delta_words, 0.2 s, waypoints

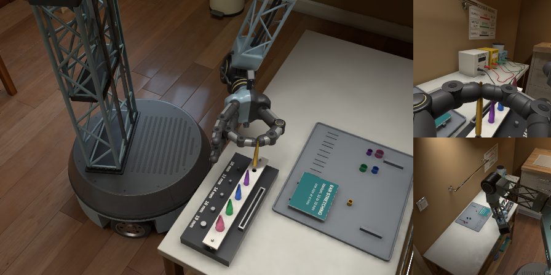R 110 732 627, 10 -6 -99, -100 1 -10, 0, tips 0 -13 158, 30 94 176, 0 8 160, -30 99 175. Base. Camera 881, 0 75 66, 100 0 0

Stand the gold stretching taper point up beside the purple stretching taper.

R down 3 near 3 tipnear 1t500505497i500501500m500493496r500500500 B500500500
